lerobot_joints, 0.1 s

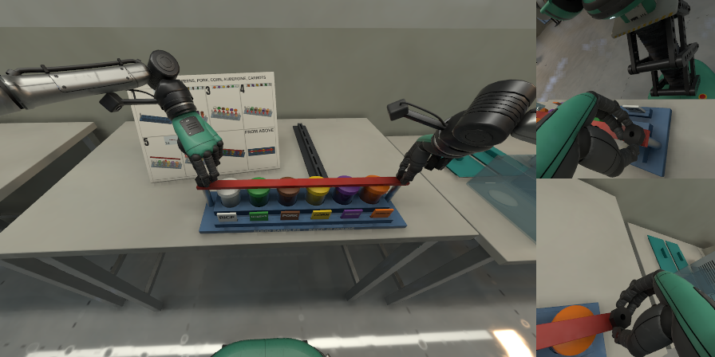R joints 129 83 -114 128 60 -87 82, 466 -354 116, 0 0 -100, 79 -61 0, 21, tips 14 28 124, 25 66 125, 6 64 124, -10 41 57, -22 41 52. L joints 114 39 -105 81 138 -93 -101, 478 134 118, 1 0 -100, 78 63 1, 18, tips 17 -32 123, 22 -70 126, 5 -60 124, -10 -42 56, -22 -42 51. Torso joints 209. Base. Head -2 34. Camera 162 -5 411, 72 -3 -70, -4 -100 1
{"right_j1.pos": 129.3, "right_j2.pos": 83.4, "right_j3.pos": -113.7, "right_j4.pos": 128.0, "right_j5.pos": 59.6, "right_j6.pos": -87.0, "right_j7.pos": 82.2, "right_grip.pos": 22, "right_thumb_x.pos": 14.4, "right_thumb_y.pos": 28.2, "right_thumb_z.pos": 123.8, "right_index_x.pos": 24.7, "right_index_y.pos": 65.5, "right_index_z.pos": 125.3, "right_middle_x.pos": 6.4, "right_middle_y.pos": 63.9, "right_middle_z.pos": 124.4, "right_ring_x.pos": -9.8, "right_ring_y.pos": 40.9, "right_ring_z.pos": 57.2, "right_little_x.pos": -21.6, "right_little_y.pos": 40.7, "right_little_z.pos": 52.0, "left_j1.pos": 114.2, "left_j2.pos": 38.5, "left_j3.pos": -104.8, "left_j4.pos": 81.0, "left_j5.pos": 138.1, "left_j6.pos": -93.0, "left_j7.pos": -100.7, "left_grip.pos": 19, "left_thumb_x.pos": 17.1, "left_thumb_y.pos": -32.3, "left_thumb_z.pos": 123.0, "left_index_x.pos": 22.3, "left_index_y.pos": -70.4, "left_index_z.pos": 125.6, "left_middle_x.pos": 4.8, "left_middle_y.pos": -59.9, "left_middle_z.pos": 123.7, "left_ring_x.pos": -10.0, "left_ring_y.pos": -42.2, "left_ring_z.pos": 56.2, "left_little_x.pos": -21.7, "left_little_y.pos": -41.6, "left_little_z.pos": 50.7, "t1.pos": 209.1, "forward.pos": 0.0, "left.pos": 0.0, "turn_left.pos": 0.0, "pan.pos": -2.3, "tilt.pos": 34.5}

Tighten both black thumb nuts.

{"right_j1.pos": 127.9, "right_j2.pos": 77.5, "right_j3.pos": -113.4, "right_j4.pos": 125.4, "right_j5.pos": 61.0, "right_j6.pos": -95.0, "right_j7.pos": 96.4, "right_grip.pos": 7, "right_thumb_x.pos": 19.4, "right_thumb_y.pos": 58.4, "right_thumb_z.pos": 111.7, "right_index_x.pos": 21.5, "right_index_y.pos": 48.7, "right_index_z.pos": 119.5, "right_middle_x.pos": 5.8, "right_middle_y.pos": 51.6, "right_middle_z.pos": 119.3, "right_ring_x.pos": -9.9, "right_ring_y.pos": 41.0, "right_ring_z.pos": 56.8, "right_little_x.pos": -21.2, "right_little_y.pos": 40.7, "right_little_z.pos": 52.0, "left_j1.pos": 113.5, "left_j2.pos": 36.7, "left_j3.pos": -104.3, "left_j4.pos": 79.6, "left_j5.pos": 136.7, "left_j6.pos": -97.3, "left_j7.pos": -106.2, "left_grip.pos": 2, "left_thumb_x.pos": 13.6, "left_thumb_y.pos": -58.4, "left_thumb_z.pos": 112.7, "left_index_x.pos": 21.6, "left_index_y.pos": -46.6, "left_index_z.pos": 118.4, "left_middle_x.pos": 5.7, "left_middle_y.pos": -53.0, "left_middle_z.pos": 120.6, "left_ring_x.pos": -10.0, "left_ring_y.pos": -42.7, "left_ring_z.pos": 56.0, "left_little_x.pos": -21.0, "left_little_y.pos": -40.9, "left_little_z.pos": 51.2, "t1.pos": 210.9, "forward.pos": -0.2, "left.pos": 0.1, "turn_left.pos": 0.0, "pan.pos": -2.1, "tilt.pos": 34.4}
